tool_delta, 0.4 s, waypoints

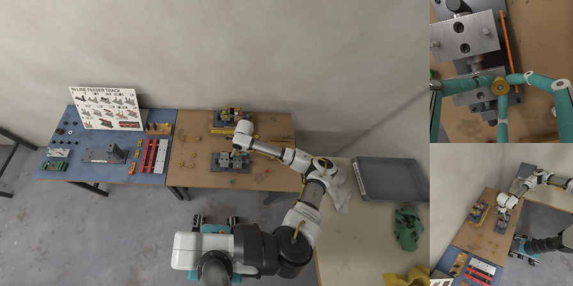R 136 1080 474, 0 100 0, 71 0 70, 21, tips 0 -18 198, 15 5 198, -12 10 198. Base. Camera 1173, 0 89 45, 100 0 0

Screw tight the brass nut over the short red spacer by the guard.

R501500499500500513499t500525491i465491485m523471485
